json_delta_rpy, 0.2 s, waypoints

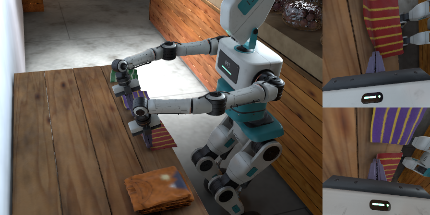R 582 -99 825, -24 22 -95, -97 0 25, 2. L 584 165 824, -24 -21 -95, -97 1 24, 2. Base. Camera 1015 1431 1864, -30 -79 -53, -95 32 6

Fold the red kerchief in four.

{"right": {"position": {"x": 1.3, "y": -1.0, "z": -0.9}, "rotation": {"roll": -0.4, "pitch": -0.3, "yaw": -0.1}, "grip": 0.00}, "left": {"position": {"x": 0.1, "y": 0.4, "z": 0.0}, "rotation": {"roll": 0.4, "pitch": -0.2, "yaw": 0.0}, "grip": 0.00}, "base": {"forward": -0.1, "left": 0.0, "turn_left": 0.0}}
